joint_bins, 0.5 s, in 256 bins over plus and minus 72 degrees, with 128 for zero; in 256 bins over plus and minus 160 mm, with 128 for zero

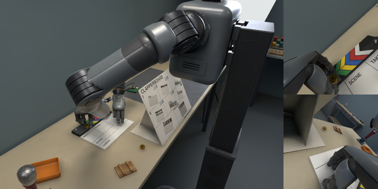R joints 57 30 -93 77 112 -43 -84, 427 -14 20, -1 0 -100, -50 87 0, 34, tips 17 21 123, 26 72 125, 6 72 124, -13 40 66. L joints 44 48 -94 89 4 -39 96, 536 144 39, -1 0 -100, -99 14 1, 34, tips 17 -21 123, 26 -72 125, 6 -72 125, -13 -40 66. Torso joints 854. Base. Camera -115 779 711, 41 -77 -49, -87 -49 4

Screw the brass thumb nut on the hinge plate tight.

128 128 128 128 128 128 128 95 128 128 128 128 129 127 128 128 128 128 128 128 120 100 149 114 146 62 175 92 128 128 128 128 128 128 128 128 128 128 128 128 128 128 128 128
